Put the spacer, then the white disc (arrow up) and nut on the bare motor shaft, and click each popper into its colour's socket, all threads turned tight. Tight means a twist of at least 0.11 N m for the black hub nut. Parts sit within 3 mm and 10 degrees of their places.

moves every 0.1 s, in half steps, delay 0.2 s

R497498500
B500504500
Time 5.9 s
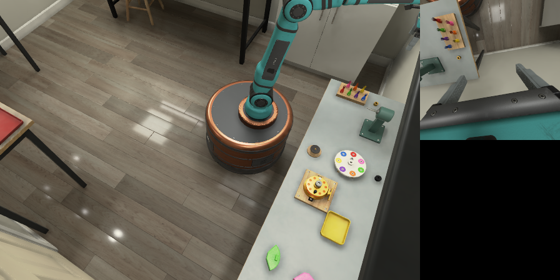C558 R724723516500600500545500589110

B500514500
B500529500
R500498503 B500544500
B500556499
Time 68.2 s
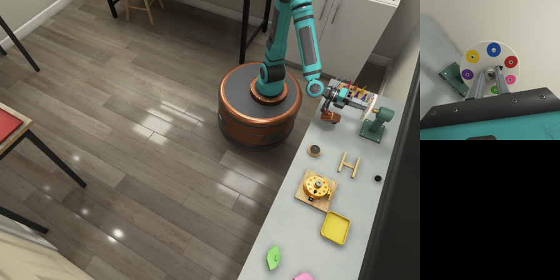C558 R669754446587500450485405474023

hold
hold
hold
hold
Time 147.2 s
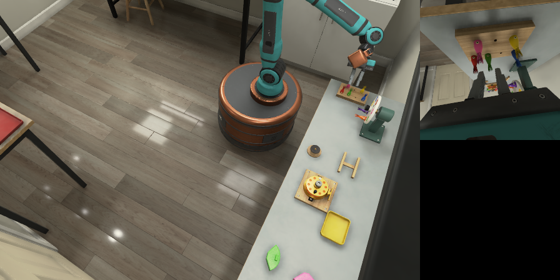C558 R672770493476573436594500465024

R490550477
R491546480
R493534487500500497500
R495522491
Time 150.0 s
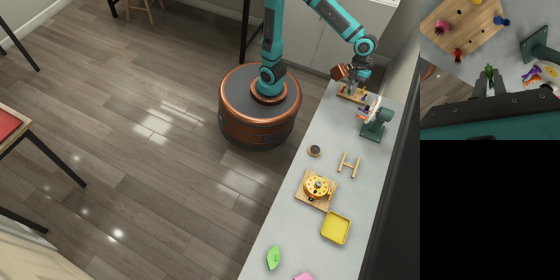C558 R662768475499593463555470422015

R467474413525570420500
R474474408524570422500
R480474403522568421500
R491476399521566422500
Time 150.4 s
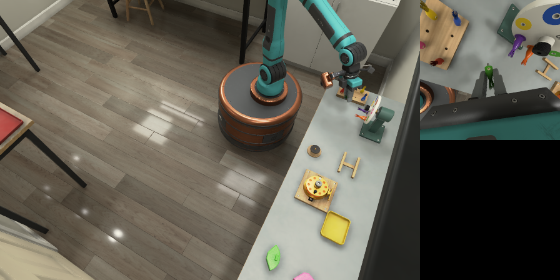C558 R657764463527592472509469405015

R503478400519560425500
R517480408516550436500
R527482422514540447500
R532488444510526465500
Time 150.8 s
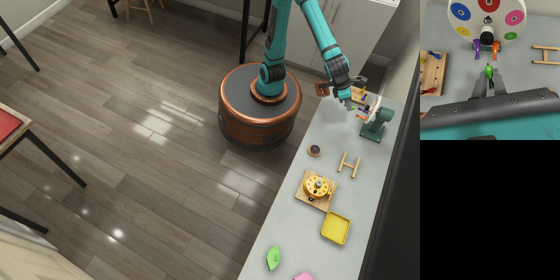C558 R656761445555577467462488408015

R531492461506514477500
R525494479
R517494488
hold
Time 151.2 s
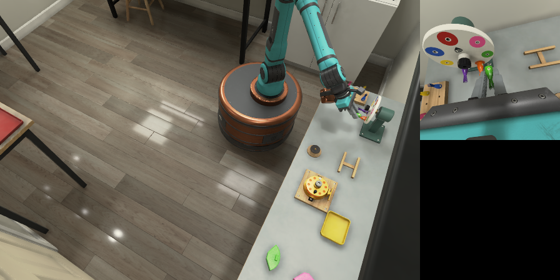C558 R660760437563569464451499413015

hold
hold
R500498503
hold
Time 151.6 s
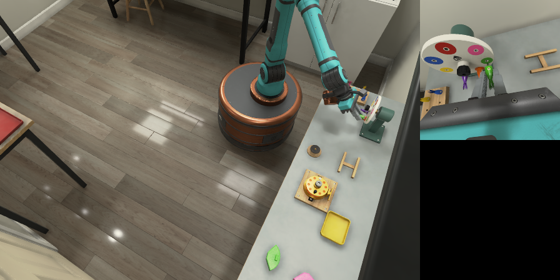C558 R662759436563568464450500413015

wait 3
R499496504
hold
hold
R500496503
R504496501
R508496499
R510496497
R512498494
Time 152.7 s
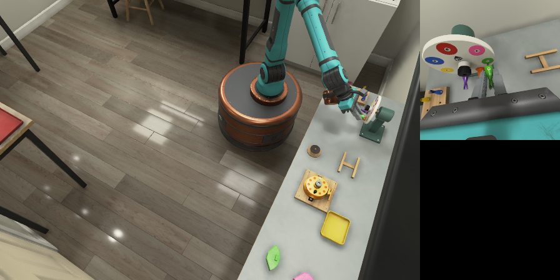C558 R662759436563568464451500413015

R512498494
R512498494
R512496497
hold
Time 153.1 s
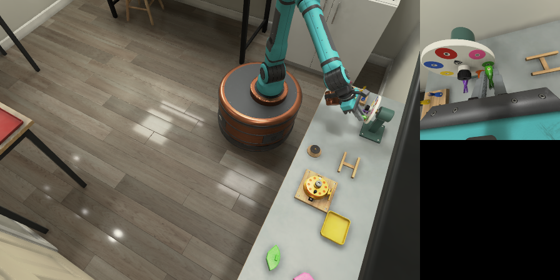C558 R665759435563568464450500413015

hold
hold
R515496494
R527496488
R528496487
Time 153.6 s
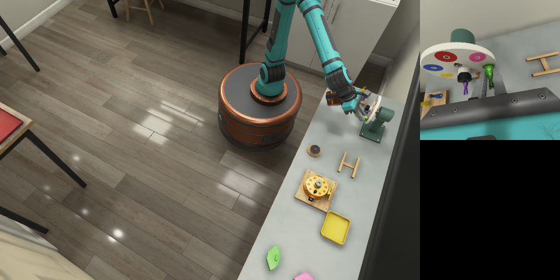C558 R665759435563569464450500413015

hold
hold
hold
hold
